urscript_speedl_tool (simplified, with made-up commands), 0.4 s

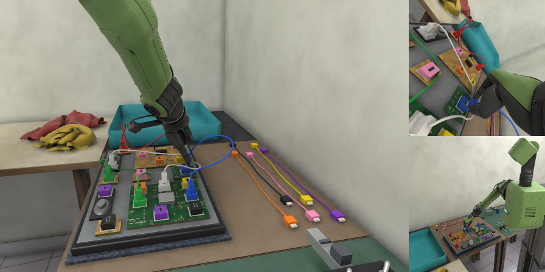R -51 279 663, 36 93 11, -20 -4 98, 7, tips 16 31 124, 15 61 126, 7 45 63, -10 43 56. Base. Camera 359, 0 32 95, 100 1 0

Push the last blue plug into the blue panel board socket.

speedl(in_tool([0.015, 0.001, -0.006, 0.00, 0.03, 0.00]), a=5)
rq_move(255)
set_thumb([0.002, 0.018, -0.008])
set_index([0.003, -0.017, -0.008])
set_middle([0.000, 0.000, 0.000])
set_ring([0.000, 0.000, 0.000])
set_base([0.000, 0.000, 0.000])
